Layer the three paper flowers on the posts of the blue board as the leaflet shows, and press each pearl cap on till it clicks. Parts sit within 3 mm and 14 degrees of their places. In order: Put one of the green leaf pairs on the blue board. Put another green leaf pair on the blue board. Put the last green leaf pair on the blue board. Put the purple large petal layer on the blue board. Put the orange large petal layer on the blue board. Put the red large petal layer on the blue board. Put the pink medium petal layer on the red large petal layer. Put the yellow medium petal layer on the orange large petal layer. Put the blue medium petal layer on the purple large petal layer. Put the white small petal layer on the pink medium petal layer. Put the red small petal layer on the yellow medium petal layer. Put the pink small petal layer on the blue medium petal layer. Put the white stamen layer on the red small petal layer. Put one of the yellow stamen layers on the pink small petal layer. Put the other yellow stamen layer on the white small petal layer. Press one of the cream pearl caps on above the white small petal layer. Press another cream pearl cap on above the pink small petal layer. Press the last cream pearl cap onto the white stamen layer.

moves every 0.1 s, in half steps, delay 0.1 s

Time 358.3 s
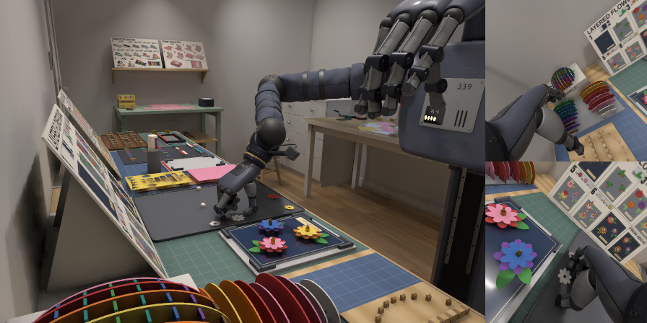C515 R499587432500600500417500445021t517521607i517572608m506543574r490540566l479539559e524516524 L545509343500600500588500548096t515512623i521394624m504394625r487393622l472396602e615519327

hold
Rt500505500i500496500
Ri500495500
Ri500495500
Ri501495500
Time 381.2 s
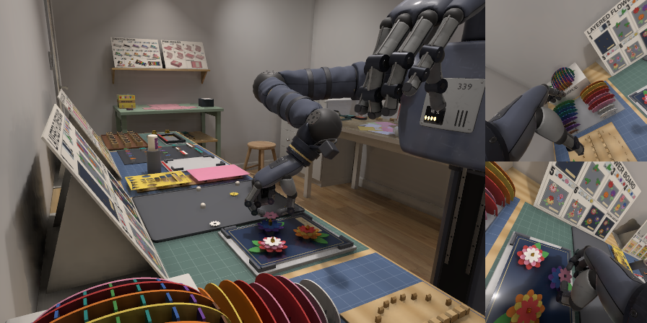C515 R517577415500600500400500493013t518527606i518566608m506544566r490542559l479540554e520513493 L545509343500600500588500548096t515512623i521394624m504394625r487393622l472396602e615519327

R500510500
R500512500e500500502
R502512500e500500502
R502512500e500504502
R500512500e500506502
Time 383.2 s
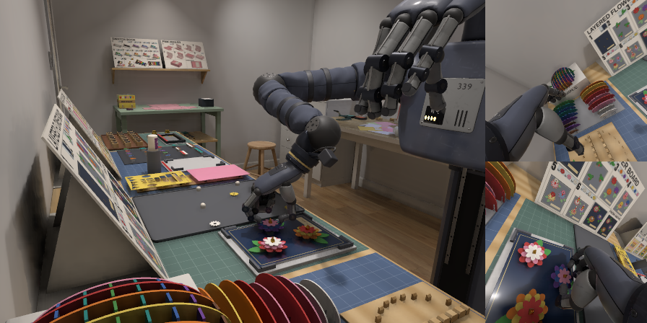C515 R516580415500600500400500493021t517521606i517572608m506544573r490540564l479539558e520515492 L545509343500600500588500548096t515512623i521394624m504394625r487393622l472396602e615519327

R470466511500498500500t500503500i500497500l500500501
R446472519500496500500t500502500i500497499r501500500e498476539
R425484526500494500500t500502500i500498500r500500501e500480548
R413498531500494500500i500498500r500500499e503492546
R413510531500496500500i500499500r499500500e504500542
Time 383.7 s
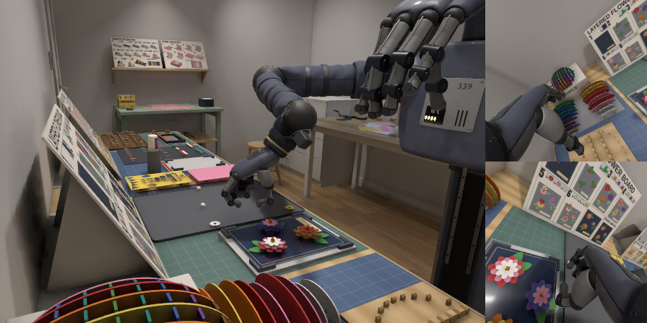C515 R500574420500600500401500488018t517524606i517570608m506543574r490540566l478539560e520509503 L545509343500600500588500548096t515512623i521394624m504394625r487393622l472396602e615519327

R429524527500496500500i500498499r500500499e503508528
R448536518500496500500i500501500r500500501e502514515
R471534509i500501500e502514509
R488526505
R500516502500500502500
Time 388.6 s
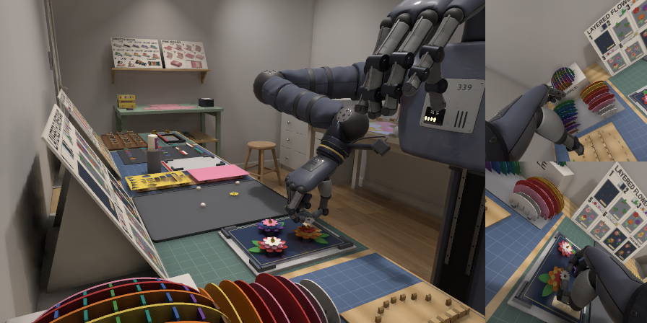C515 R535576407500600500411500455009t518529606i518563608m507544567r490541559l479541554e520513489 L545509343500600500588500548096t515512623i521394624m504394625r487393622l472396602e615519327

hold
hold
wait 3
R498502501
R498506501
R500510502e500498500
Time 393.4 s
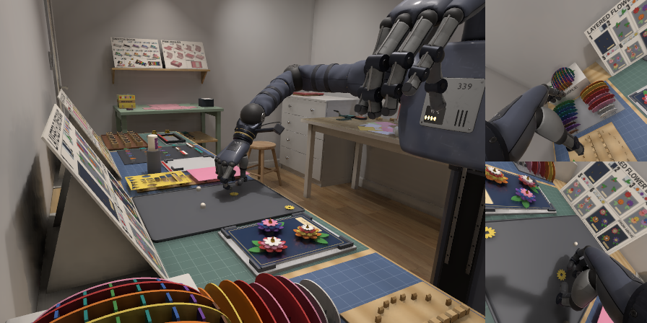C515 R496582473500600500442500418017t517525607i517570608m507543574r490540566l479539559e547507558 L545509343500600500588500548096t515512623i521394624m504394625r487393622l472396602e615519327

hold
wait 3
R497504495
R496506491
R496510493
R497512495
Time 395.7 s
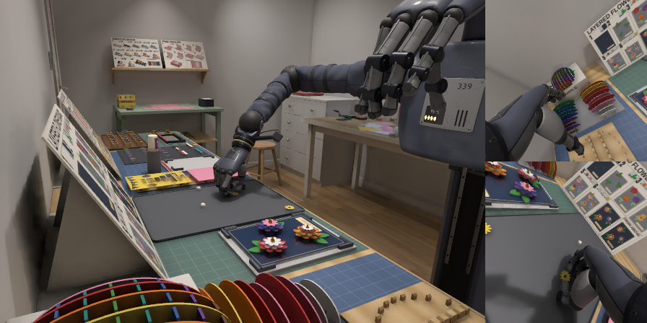C515 R495587471500600500442500418010t517528606i518562607m507543573r490540565l478539558e545508556 L545509343500600500588500548096t515512623i521394624m504394625r487393622l472396602e615519327

R500492500t500503500m500500497r500500497l501500498
R500482500m500500497r500500497l500500498
R501468496500504500500m500500497l500501498
R504456491500508500500m500500497r500501498
R511450472500512500500
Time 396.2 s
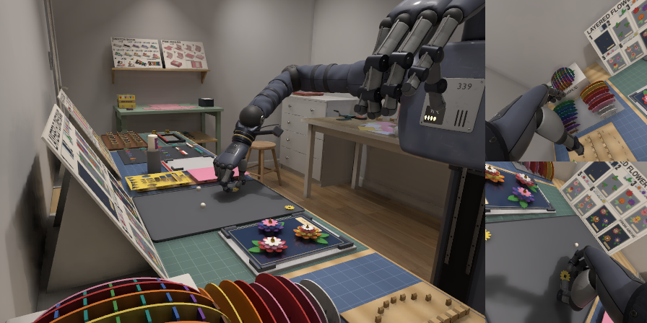C515 R496581470500600500440500420009t518529607i518563608m507544567r490540560l479540554e546507557 L545509343500600500588500548096t515512623i521394624m504394625r487393622l472396602e615519327

R518452447500516500500
R525468426502518500500e461486459
R531484413502520499500
R532494407500520500500
R535500406500520500500
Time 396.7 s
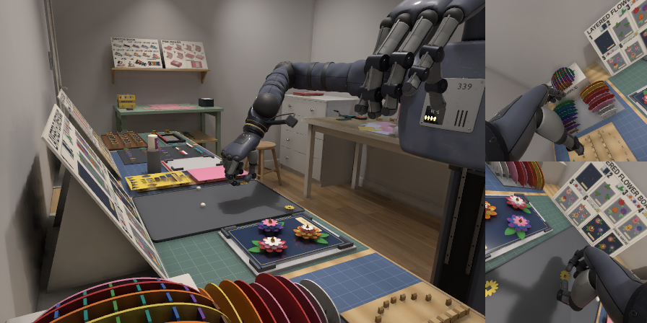C515 R502573453500600501428500430008t518529607i518563608m507543566r491541560l479540554e538505549 L545509343500600500588500548096t515512623i521394624m504394625r487393622l472396602e615519327

R534500408500520500500
R534500408500520500500e448502398
R533500405498520500500e454502391
R532502407500520500500e462504389
R529506421500518500500e472506400
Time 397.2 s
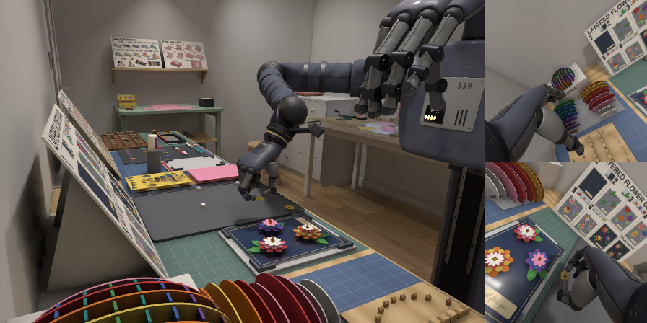C515 R512574425500600500415500447008t518529607i518563608m507543566r491541560l479540554e522506516 L545509343500600500588500548096t515512623i521394624m504394625r487393622l472396602e615519327

R525508436500514502500
R517510459500510502500
R508510477500506500500
R504508491
R500504498
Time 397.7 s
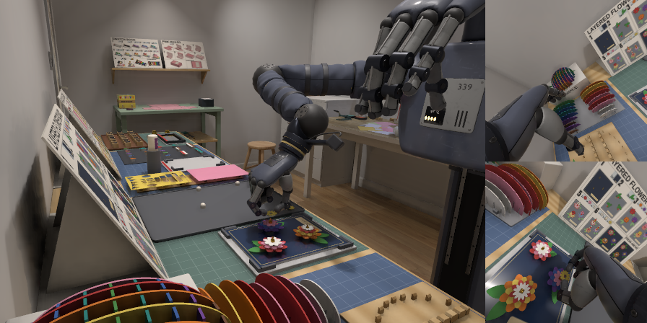C515 R516576414500600500411500454008t518529607i518563608m507543566r491541560l479540554e520508503 L545509343500600500588500548096t515512623i521394624m504394625r487393622l472396602e615519327

hold
R500500500500502500500
hold
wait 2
R500502502
hold
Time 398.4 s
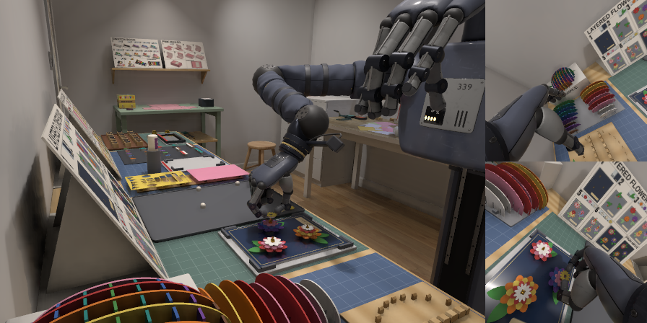C515 R516576414500600500411500455008t518529607i518563608m507543566r491541560l479540554e519509502 L545509343500600500588500548096t515512623i521394624m504394625r487393622l472396602e615519327

R500504502
R500508502
R500512500
R502512500
R502510500
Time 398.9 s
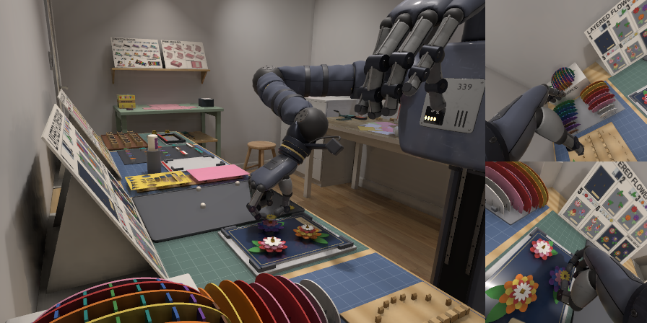C515 R516578414500600500411500455008t518529607i518563608m507543566r491541560l479540554e520510502 L545509343500600500588500548096t515512623i521394624m504394625r487393622l472396602e615519327

R500510500
R500508500
hold
hold
hold
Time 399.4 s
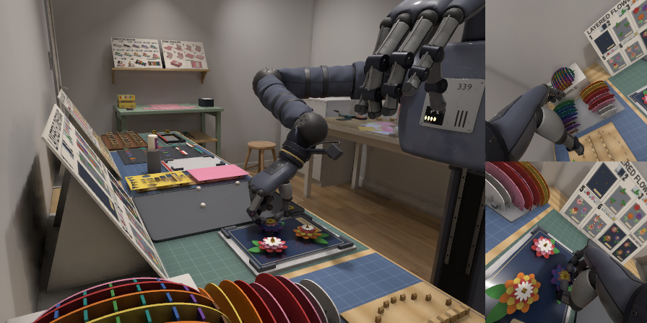C515 R516580414500600500411500455008t518529607i518563608m507543566r491541560l479540554e520511502 L545509343500600500588500548096t515512623i521394624m504394625r487393622l472396602e615519327

hold
Rt499501499i500497499
Rt500500499i500499500
Rt500499500i500501500
Rt500497500i500503500
Rt500496501i500504500
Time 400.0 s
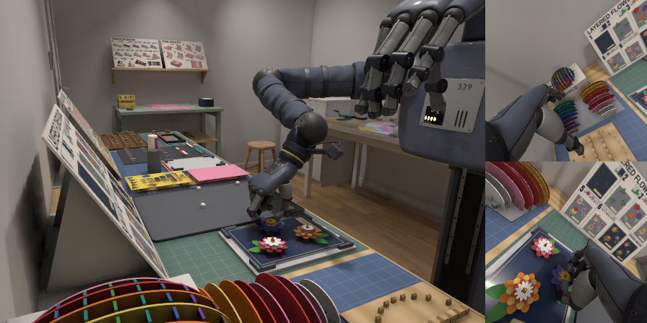C515 R516580414500600500411500455009t517529606i518563608m507543566r491541560l479540554e520511502 L545509343500600500588500548096t515512623i521394624m504394625r487393622l472396602e615519327

Rt499495500i499506500m500500502r500500501l500500501
Rt499497500m500500505r500500502l500500502
Rm500500506l500500503
R500496500m500500505r500500502
R500490500500498500500t500501500r499500502
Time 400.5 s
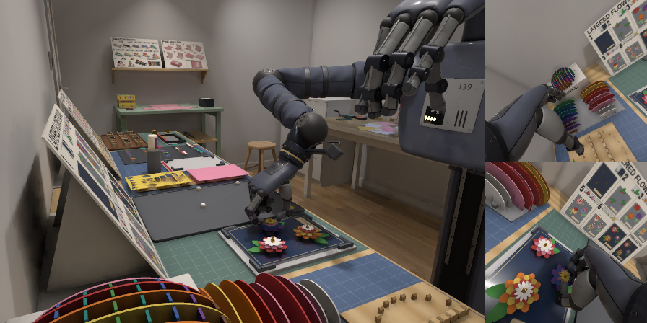C515 R516580414500600500411500455018t517524607i517570608m507543572r491541562l479540557e520511502 L545509343500600500588500548096t515512623i521394624m504394625r487393622l472396602e615519327

R501484502500494500500m500500502l500500502
R506478510498486500500r500500502
R509476521498478500500r500500502
R514480533500472500500r500500502l500499501e507478553
R518486542500470500500e511480563
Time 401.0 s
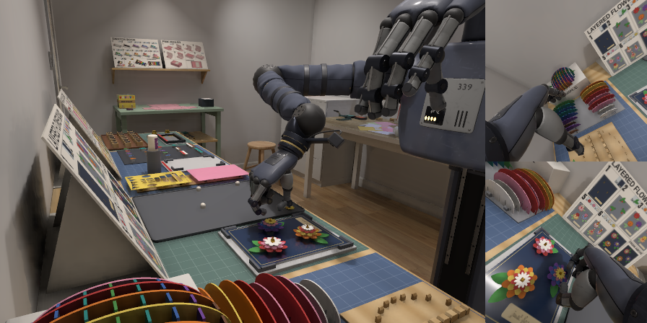C515 R518575419500600500419500441017t517525607i517570608m507543574r490541565l478540559e520507510 L545509343500600500588500548096t515512623i521394624m504394625r487393622l472396602e615519327

R521490549500466500500e516488572
R522494551500464498500l501500500e522490574 Le502500499
R522498551500466498500e525488571
R522500551500466500500e529494572
R522498549500464500500
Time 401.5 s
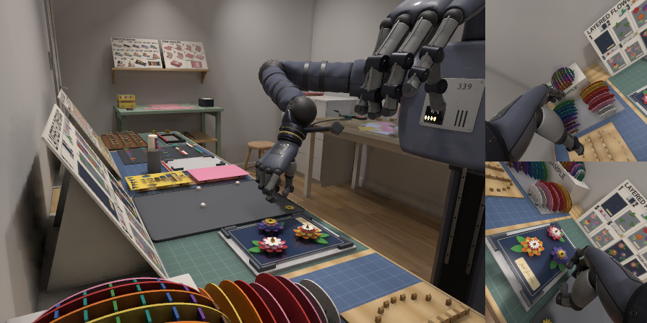C515 R523573431500600500440500420017t517525607i517570608m507543574r490541566l479539559e525505526 L545509343500600500588500548096t515512623i521394624m504394625r487393622l472396602e615519327

R522502549500464498500
R522504549500464498500
R522510549500464500500
R519518546500466500500
R516524541500466500500
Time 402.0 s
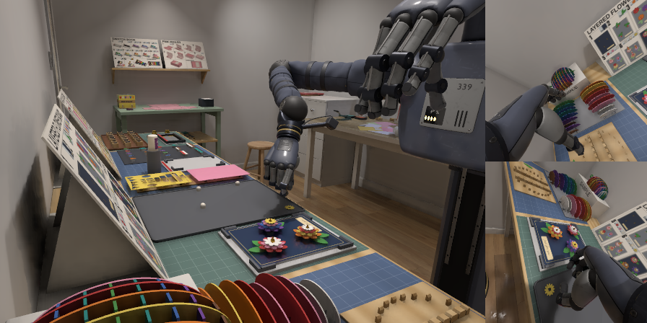C515 R530576446500600500473500404017t517525607i517570608m507543574r490541566l479539559e536504546 L545509343500600500588500548096t515512623i521394624m504394625r487393622l472396602e615519327

R511528528500470500500
R506530516500476500500
R504524507500484500500
R501514502500490500500
R500506502
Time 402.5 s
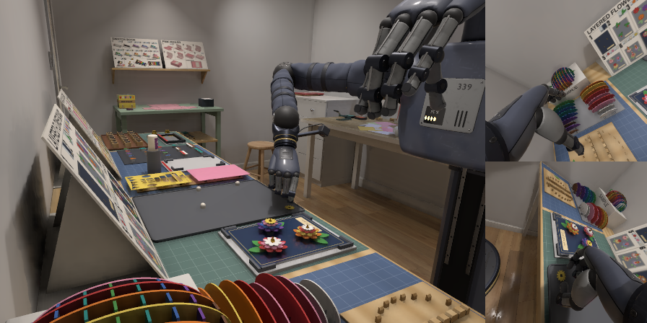C515 R532582450500600500492500400017t517525607i517570608m507543574r490541566l479539559e538506549 L545509343500600500588500548096t515512623i521394624m504394625r487393622l472396602e615519327

Re498492493
hold
hold
hold
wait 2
R501504494
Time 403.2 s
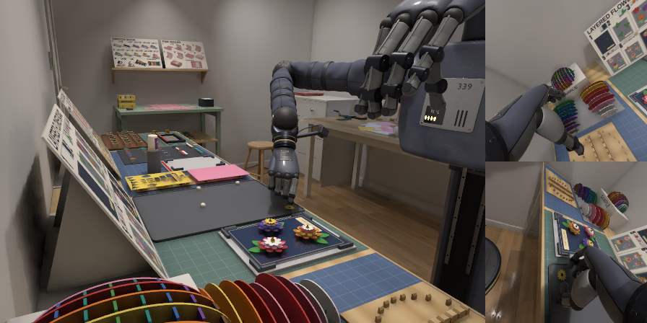C515 R532582451500600500493500400017t517525607i517570608m507543574r490541566l479539559e538505549 L545509343500600500588500548096t515512623i521394624m504394625r487393622l472396602e615518327

R501506490
R498510491
R500512494
R500514498
R500516500
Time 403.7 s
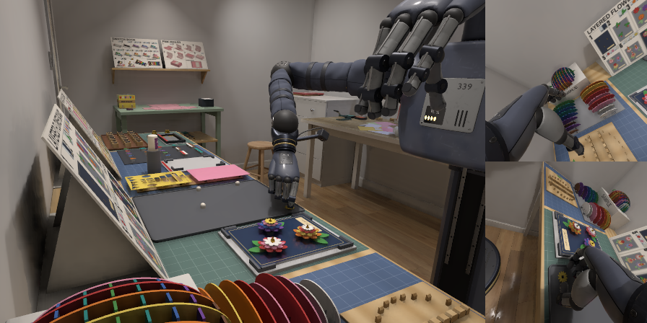C515 R532584449500600500493500400017t517525607i517570608m507543574r490541566l479539559e536505546 L545509343500600500588500548096t515512623i521394624m504394625r487393622l472396602e615518327

R500514500
R500508500
hold
R500502500
Rt501504500i501496500
Rt501505500i501495500
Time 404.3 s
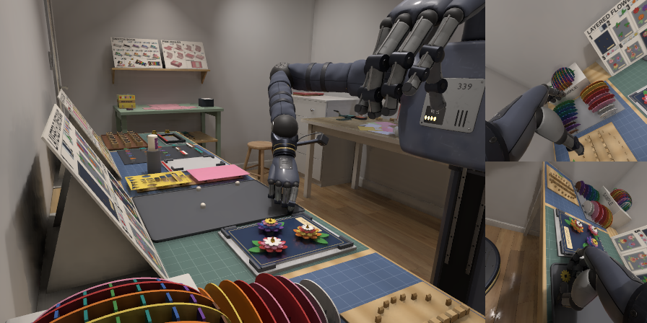C515 R532587449500600500493500400016t517525607i517569608m507543574r490541566l479539559e535506545 L545509343500600500588500548096t515512623i521394624m504394625r487393622l472396602e615518327

Ri501495500
Ri500495500
Rt500499500i500497500
Rt500499499i500498499m500500499
R500498500t500501498m500500497r500500497l500500497
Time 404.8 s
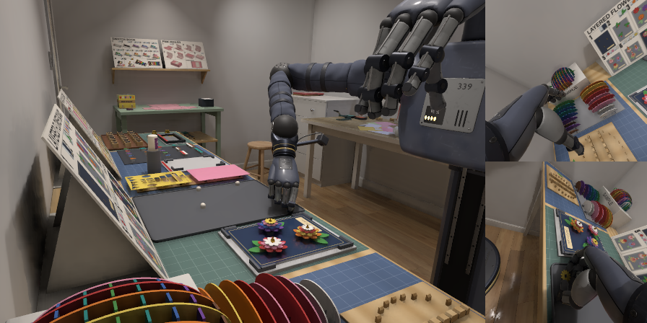C515 R532587449500600500493500400010t517528607i518564608m507543574r490541566l479539559e535506545 L545509343500600500588500548096t515512623i521394624m504394625r487393622l472396602e615518327

R500492500t500503499i501497499
R500484500i500497499m500500497r500500497
R500470498m500500497r500500497l500500498
R498458491t500501499m500500497l500501498
R493452471r500501498
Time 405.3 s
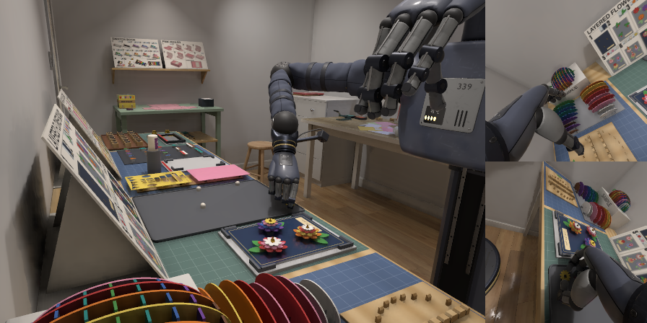C515 R532584448500600500493500400009t518529607i518563608m507543570r490541562l479540556e536505546 L545509343500600500588500548096t515512623i521394624m504394625r487393622l472396602e615518327

R486452451500498498500
R479466430
R476482417
R473492411e456484408
R474498409
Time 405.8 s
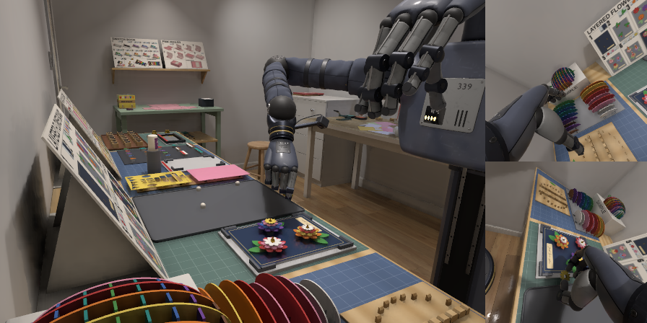C515 R527573431501600500494500400009t518529606i518563608m507543568r490541560l478541555e526500528 L545509343500600500588500548096t515512623i521394624m504394625r487393622l472396602e615519327

R473500411
R473500411
R473500411
R475502413
R478506424t500502499e492506426
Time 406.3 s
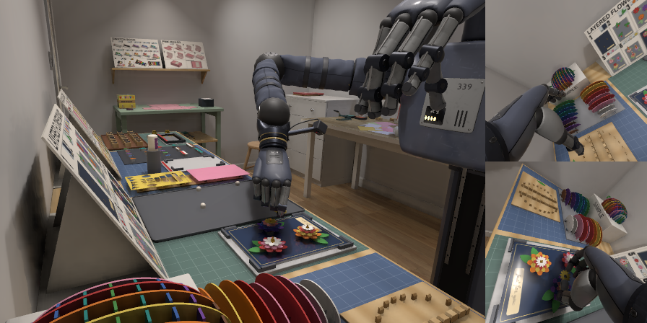C515 R520573406501600500494500400009t518529606i518563608m507543568r490541560l478541555e520501503 L545509343500600500588500548096t515512623i521394624m504394625r487393622l472396602e615518327

R481508439500500502500i501496499m500501499
R488510460r500500499l501500499
R493512480
R496508493t499501499i500497498m500500499
hold
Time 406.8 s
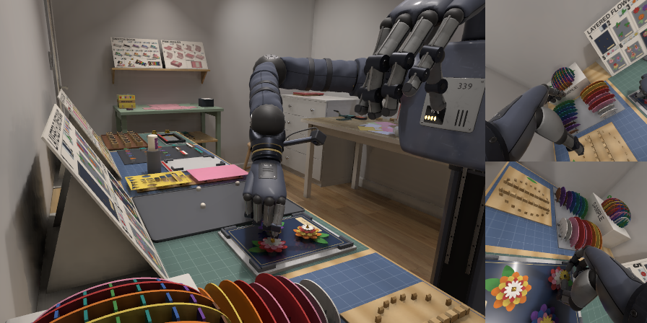C515 R516576393500600501494501400009t518529607i518563608m507544567r490541560l479541554e519503493 L545509343500600500588500548096t515512623i521394624m504394625r487393622l472396602e615518327

R500502500m500500501r500500501
Rl500500501
R500500500
hold
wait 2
R500502502500498500500
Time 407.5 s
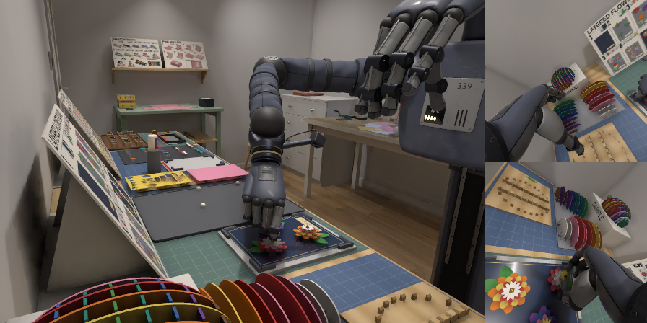C515 R516576393500600500494500400009t518529606i518563608m507544568r490541560l479541555e519503493 L545509343500600500588500548096t515512623i521394624m504394625r487393622l472396602e615518327

R500506502
R500510500
R500512500
R500512500
R500510500
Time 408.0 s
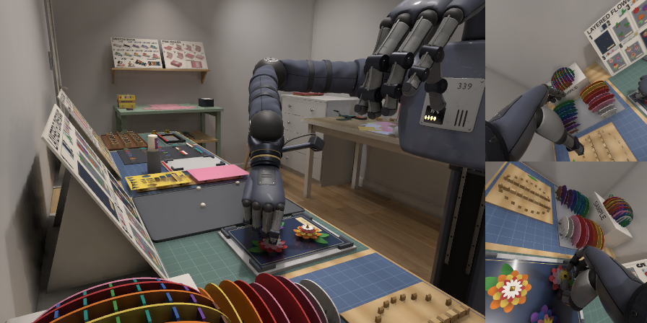C515 R516579393500600500495500400009t518529606i518563608m507544568r490541560l479541555e519505493 L545509343500600500588500548096t515512623i521394624m504394625r487393622l472396602e615518327

R500510500
R500508500
hold
hold
Ri500498499
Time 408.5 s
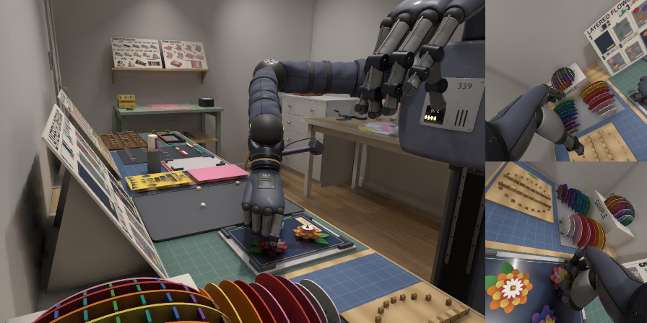C515 R516580393500600500495500400009t518529606i518563608m507544568r490541560l479541555e519506492 L545509343500600500588500548096t515512623i521394624m504394625r487393622l472396602e615518327

Rt500501500i500499500
Rt500499500i500501500
Rt500497500i500503500
Rt500495500i500504500
Ri499505500m500500501r500500501
